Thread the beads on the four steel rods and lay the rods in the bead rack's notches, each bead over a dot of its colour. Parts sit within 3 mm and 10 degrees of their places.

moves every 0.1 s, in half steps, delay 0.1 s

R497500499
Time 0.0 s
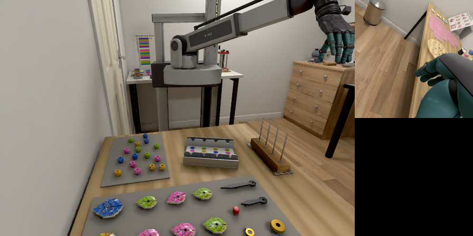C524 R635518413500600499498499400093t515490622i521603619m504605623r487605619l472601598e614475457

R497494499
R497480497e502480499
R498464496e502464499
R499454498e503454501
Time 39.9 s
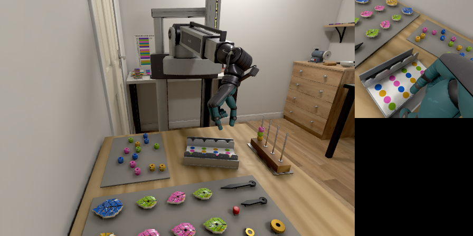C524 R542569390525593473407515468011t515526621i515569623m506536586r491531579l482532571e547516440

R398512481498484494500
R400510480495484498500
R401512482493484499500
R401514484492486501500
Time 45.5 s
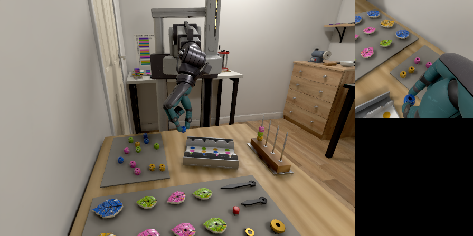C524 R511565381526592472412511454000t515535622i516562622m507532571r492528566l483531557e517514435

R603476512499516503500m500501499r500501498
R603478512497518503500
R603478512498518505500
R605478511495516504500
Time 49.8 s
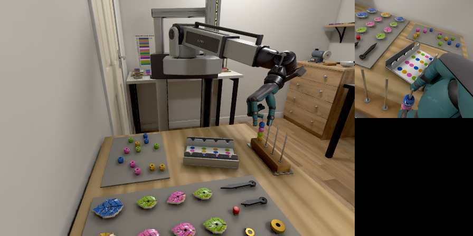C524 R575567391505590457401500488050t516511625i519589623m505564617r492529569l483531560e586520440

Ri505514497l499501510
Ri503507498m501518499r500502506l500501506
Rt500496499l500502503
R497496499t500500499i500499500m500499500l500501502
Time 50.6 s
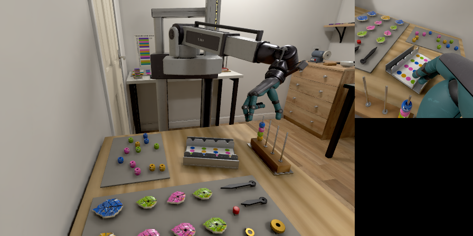C524 R575561391505590458401500488085t515497622i524597621m506596623r492532578l482532570e586516440

R498472496506488508500t500511500i500491502m500489500
R498484496507484512500t500511500i500490501m500489500
R500492496510480518500t500509500i500490500m500489500
R501494497511476521500t500507500i500490500m500489500
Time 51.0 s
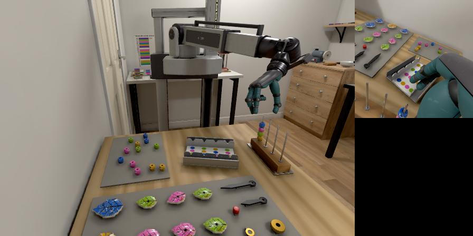C524 R575556391501593462403492478058t515510622i524585623m506582623r492532578l482532570e587511440

R501496497511474521500t500505500i500490500m500489500
R501498497514474522500t500506500i500490500m500495500
R501498497514476522500t500507500i500495500m500496500
R500498496512476523500t500508500i500495500
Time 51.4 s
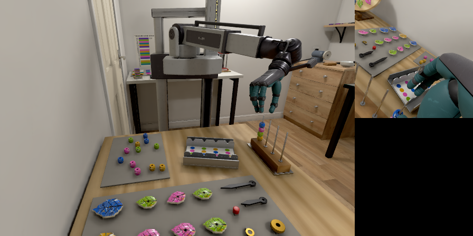C524 R575555391491595471412479458039t515518622i524572623m506571623r492532578l482532570e588512441

R502500495513476525500t500504500i500499500m500499500
R503500497515476524500t500502499i500495499m500497499r500499499
R501500497515476524500t500501500i500499500m500499500r500499500
R501500497515476524500t500501500
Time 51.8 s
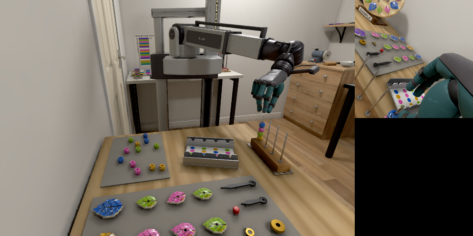C524 R576555391478595479426469440030t515523622i524568623m506568623r492531578l482532570e590513441

R501500497515478524500t500506499i500499500m500498500r500500498l501500500
R501502497514478527500t500502500i500501500m500501500r499500500l500500501
R502502499514478527500i500501500l500500501
R504500498516480526500i500501500
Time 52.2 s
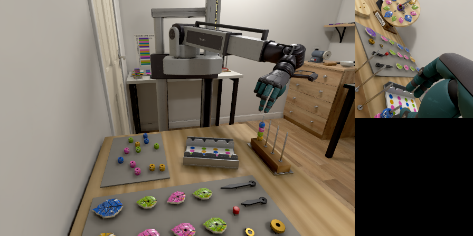C524 R576555391462591484444464425027t515527622i524569623m506568623r491531578l482532570e592515442

R503500497516480526500
R501502497516480526500r500500499
R501502497514480527500
R502502499514480527500
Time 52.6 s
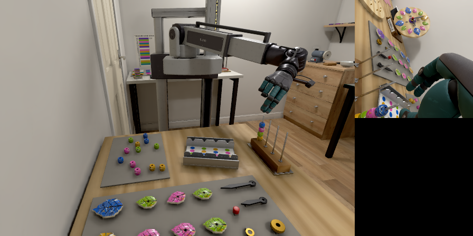C524 R576555391446583487464464414028t515526622i524569623m506569623r491531578l481532571e595518442

R502502499516482528500
R502502499516482528500
R502504499516482528500
R502502499514482529500
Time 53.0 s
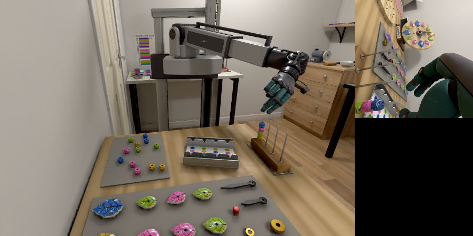C524 R577555391431572488484469406028t515526622i524569623m506569623r491531578l481532571e597521443

R501502497514484529500
R499504498516484528500
R500504500517484530500
R500504500515484530500
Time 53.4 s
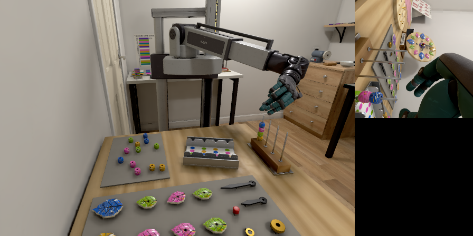C524 R577555391419556486503479402028t515526622i524569623m506569623r491531578l481532571e599525444

R500504500514486529500
R500504500514488527500
R500502500512488523500
R500502500511490519500
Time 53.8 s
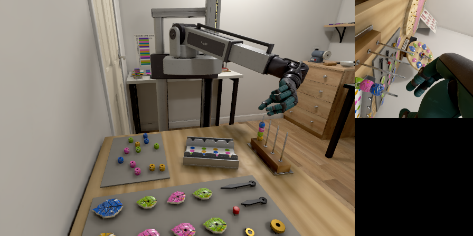C524 R577555391410539482516492402028t515526622i524569623m506569623r491531578l481532571e600529446

R499502498508494514500
R499502498506498508500
R497500499502498504500
hold
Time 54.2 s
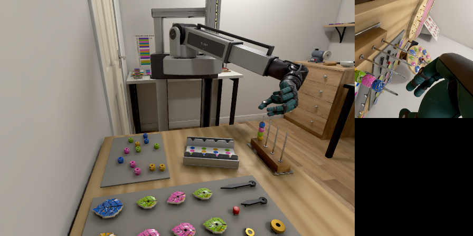C524 R577555391407531480520499402028t515526622i524569623m506569623r491531578l481532571e601531446

hold
hold
R499518498
R499536498
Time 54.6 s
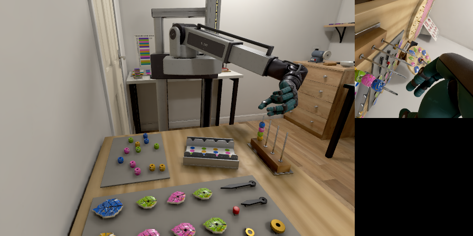C524 R577556391407531480521499402028t515526622i524569623m506569623r491531578l481532571e600531447

R499552498
R497560499
R497562499
R497556499
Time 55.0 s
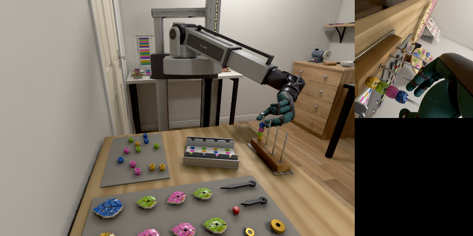C524 R577567391407531480521498402028t515526622i524569623m506569623r491531578l481532571e601540446

R499544498
R499530498
R497514499
R497504499
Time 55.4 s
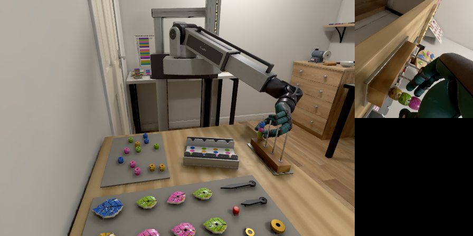C524 R577576391407531480521499402028t515526622i524569623m506569623r491531578l481532571e601549446

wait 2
Rt500502500i500499500m500498500
Rt500506500i500495500m500495500
Rt500509500i500492500m500492500
Ri500490499m500495500
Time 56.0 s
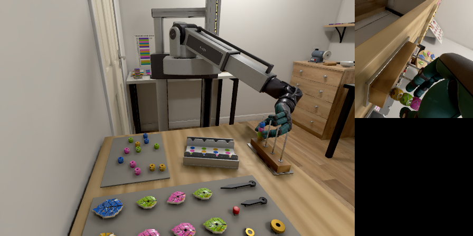C524 R577576391407531480521499402021t515529622i524566623m506566623r491531578l481532571e601549446

Ri500495499m500495500
Rt500500499i500501500m500499500
Rt501506498i499500500m500498499r500500498l501500499
Rt501510496i499497499m500496498r501499496l502499496
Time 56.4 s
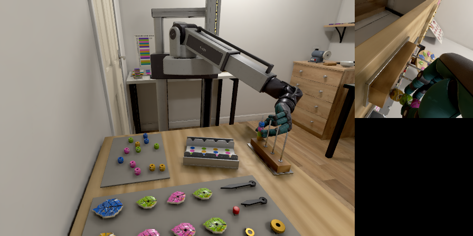C524 R577576391407531480521499402015t515532622i524562623m506562623r491531578l481532571e601549446

Rt501510497i499495499
Rt501509497i499494499m500495498r500499496l502500496
R499498498r500499496l502500496
R499490498r500499496l501499496
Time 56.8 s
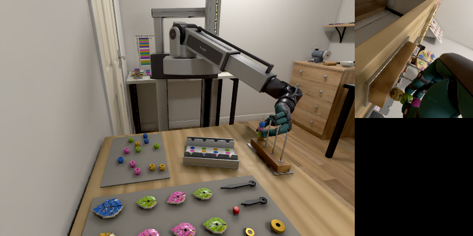C524 R577576391407531480521499402012t515535621i523562623m506561623r492530574l483531566e601549446

R497482499r500499496l501499496
R497480499r500499496l501499496
R497482499r500499496
R499490498r500499496l500500498
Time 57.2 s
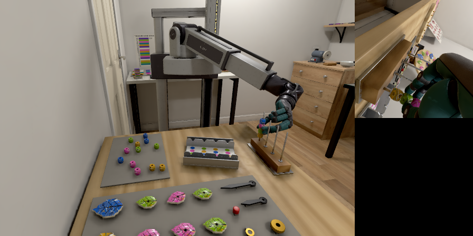C524 R577572391407531480521499402012t515534621i523562623m506561623r492529569l484530560e601545446

Rr500499496
hold
Rr500500497l500501499
R497496499
R496478500499502498500
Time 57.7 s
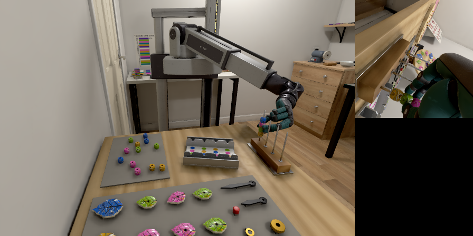C524 R577572391407531480521499402012t515534621i523562623m506561623r492528566l483530558e601545446

R493462499498504494500
R482462499494508485500r500501498
R473472498490512476500
R469484498488516472500
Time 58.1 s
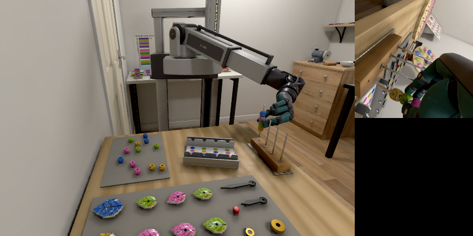C524 R575566391408536482517495402012t515534621i523562623m506561622r492528565l483531557e599539446

R465492500487518471500
R465498500487520471500
R467500499486520473500
R466500497486520473500
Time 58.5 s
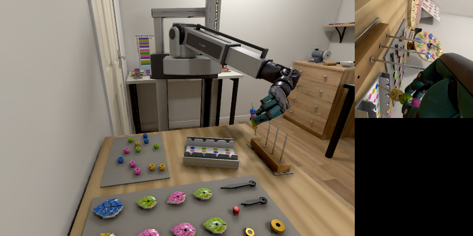C524 R569564391417554489502484401012t515534621i523562623m506561622r492529564l483531557e593533444

R464502498486520473500
R464502498486520473500
R463502496484522474500
R465500495485522476500
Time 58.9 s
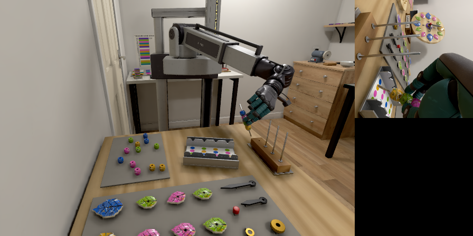C524 R562565391428569495483475405012t515534621i523562623m506561622r492529564l483531557e586530442

R463500494485522476500
R465500493485522476500
R464502492485524476500
R462502492484526478500
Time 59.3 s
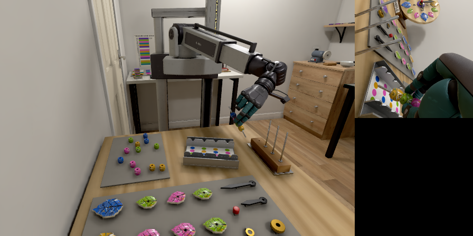C524 R554566391442581497462469413012t515534621i523562623m506561622r492529564l483531557e579527439

R462502492484526478500
R464500492484524478500
R461500491485526480500
R461500491485526480500
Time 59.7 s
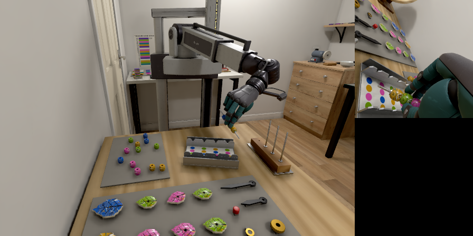C524 R547567389456590496441468426012t515534622i523562623m506561622r492529564l483531557e572525436

R461500491485526480500
R464500492485526480500
R462502492485528480500
R462502492486528482500
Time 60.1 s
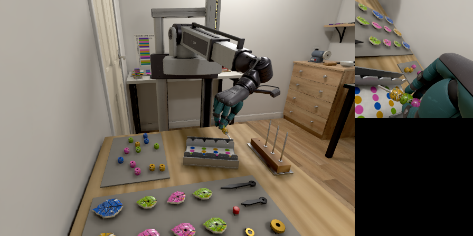C524 R539567387469595493423471444012t515534622i523562623m506561622r492529564l483531557e564523432

R461502491484528483500
R461500491484528483500
R462502492486528482500
R462502492486528482500
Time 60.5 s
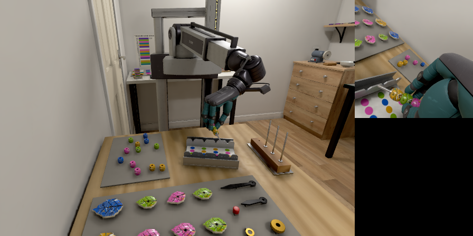C524 R532568385481597487409477465012t515534621i523562623m506561622r492529564l483531557e557521428

R461502491485530485500
R463504490485530485500
R464506492487530484500
R465510493487528486500
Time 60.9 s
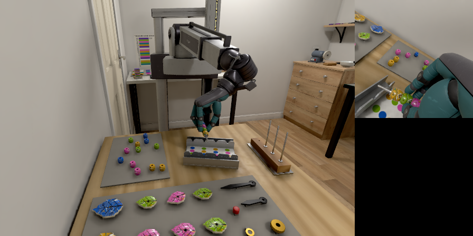C524 R524568383489597478402487489012t515534621i523562623m506561622r492529564l483531557e549520424

R466516493488526488500
R472524495489522490500
R476528495492518491500
R486528497495512493500
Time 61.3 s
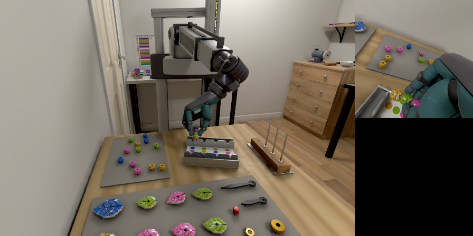C524 R517572382494595471400497509012t515534621i523562623m506561622r492529564l483531557e543522421

R493526499497506497500
R496514500
R497504499
hold
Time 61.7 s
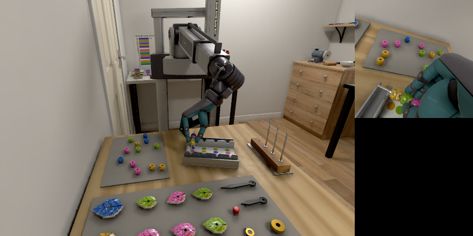C524 R516577381495595468401500515012t515534621i523562623m506561622r492529564l483531557e541526421

hold
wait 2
R497510499497498499500
R498518501496494500500
R498520501496494500500
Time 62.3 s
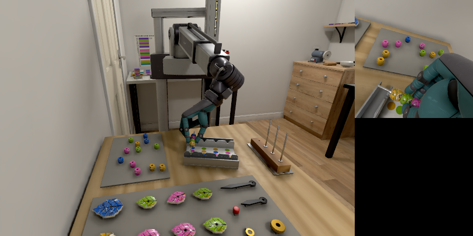C524 R516578381496594467401500514012t515534621i523562623m506561622r492529564l483531557e541527421

R497518499496496502500
R497518499
R498516501
hold
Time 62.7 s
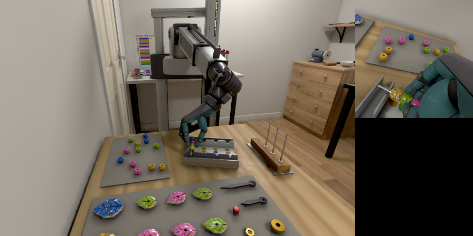C524 R515583381496594465401500511012t515534621i523562623m506561622r492529564l483531557e540532423

hold
hold
hold
Rt501506498i500496499m499497499
Rt500502500i500499500m500499500
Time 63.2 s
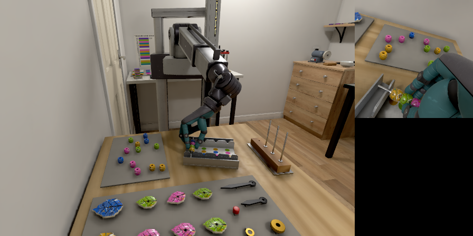C524 R515583381496594465401500511012t515534621i523562623m506561622r492529564l483531557e540532423

Rt500499500i500501500m500501500r500500499
Rr500500499
Ri500501500r499500500
Rt500499500i500501500m500501500r499500500
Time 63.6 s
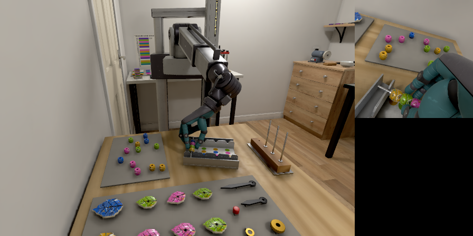C524 R515583381496594465401500511015t515533622i524563623m506562623r493529564l483531557e540532423

Rt500497500i500503500m500503500r500500499
Rt500496500i500504500m500504500r501500500
Rm500504500r500500503l500499504
Rt500498500r499501507l500500505
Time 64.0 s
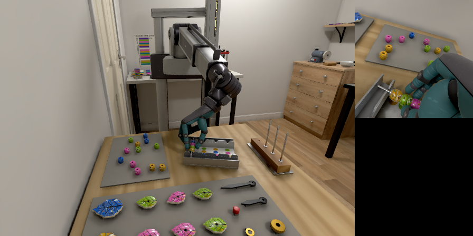C524 R515583381496594465401500511020t515530622i524565623m506565623r493529565l483531557e540532423

R499498498r499501505l500501509
R499480498l500501506
R504462498r500501503l500500503
R514452498r500501503l500501502
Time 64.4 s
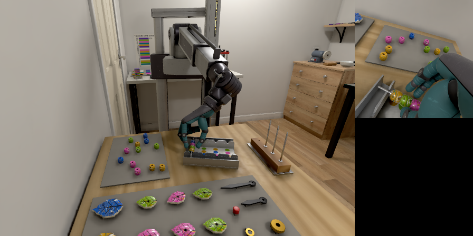C524 R515581381496594465401500511023t515529622i524567623m506567623r492530572l482531564e541530423

R526448495r500501503l500501502
R530458494r499501503l500501502
R525472493r499501503l500501502
R514488496l500501502
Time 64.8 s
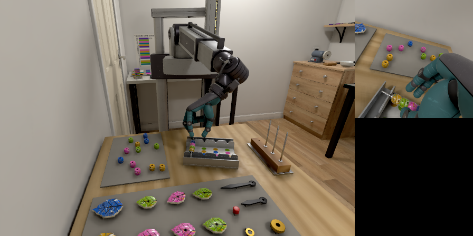C524 R521571381496594465401500511024t515528622i524567623m506567623r492531576l482532567e545521422

R504496498l500500504
Rl500500502
hold
Rt500499500l500500501
Rt500495501i499506500m500497499
Rt500484502i498518500m499489495
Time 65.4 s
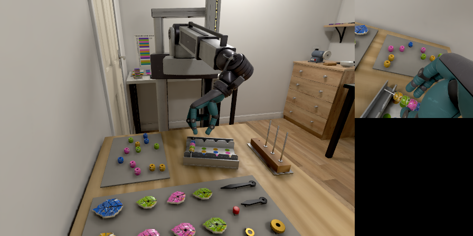C524 R523569380496594465401500511024t515528622i524567623m506567623r491532578l482532570e547520422

Rt500475502i497528498m499476479
Rt500469500i494528496m500476471
Rt501477498i495519495m501483474
Ri496509497m501493487
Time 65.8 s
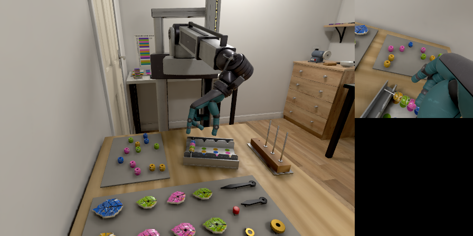C524 R523569380496594465401500511051t514503624i520595621m505544603r491532578l481532570e547520422

Ri498503499m500497493
Rm500499496
R497500499499500498500t499501500i499499501
R487502501502494495500t499505500i499495501
